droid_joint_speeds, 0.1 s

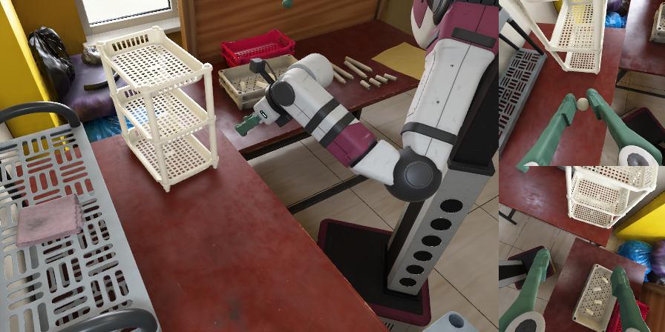R joints 41 33 106 -117 112 -15, 460 -148 394, 29 41 -86, 81 -59 -1, 100. L joints 3 44 122 -135 76 7, 426 247 258, 61 -19 -77, -29 -96 0, 18. Torso joints 861. Camera 251 887 763, 19 -70 -69, -97 -26 0

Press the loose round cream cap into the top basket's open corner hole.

[0.00, 0.00, 0.00, 0.00, 0.00, 0.00, 0.00, 0.78, -0.30, -0.15, 0.02, 0.62, -0.09, 0.85, 0.000]
